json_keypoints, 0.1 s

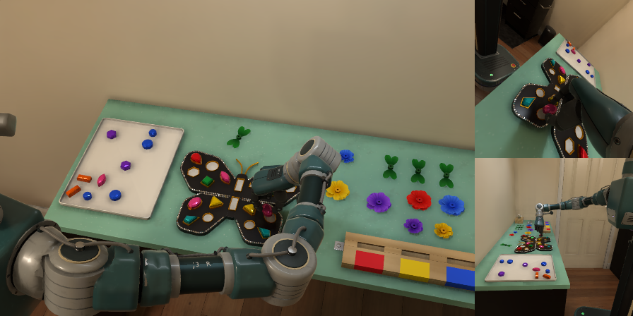R 527 -281 829, 0 4 -100, -26 97 4, 12, tips 15 27 125, 16 63 126, 7 45 63, -10 43 56, -22 42 51. Base. Camera -218 -618 1967, 57 31 -76, 44 -90 -4
{"arm": {"points": [526.5, -286.0, 948.6, 530.7, -296.8, 828.1, 522.6, -266.1, 829.3], "thumb": [15.3, 27.0, 124.5], "index": [15.6, 62.5, 126.0], "middle": [6.8, 44.9, 62.9], "ring": [-10.4, 43.2, 55.6], "little": [-22.0, 42.0, 50.8]}, "base": [0.0, 0.0, 0.000]}

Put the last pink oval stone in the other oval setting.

{"arm": {"points": [527.0, -292.4, 940.8, 529.9, -297.4, 820.5, 524.7, -278.1, 821.3], "thumb": [16.1, 39.3, 121.5], "index": [17.2, 51.2, 122.4], "middle": [6.8, 44.9, 62.8], "ring": [-10.6, 43.5, 55.3], "little": [-21.4, 41.3, 51.0]}, "base": [0.0, -0.1, 0.000]}
